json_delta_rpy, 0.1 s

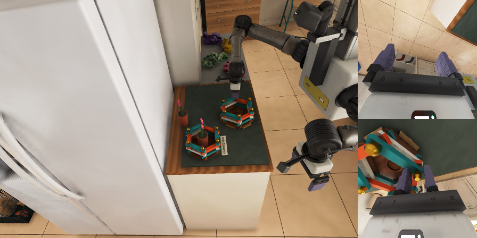R 430 -201 114, 0 0 -100, -37 -93 0, 30. L 429 475 347, 0 0 -100, 0 -100 0, 94. Base. Camera 778 807 1036, 1 -70 -71, -98 15 -15

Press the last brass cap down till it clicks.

{"right": {"position": {"x": 1.5, "y": 4.3, "z": 5.4}}}
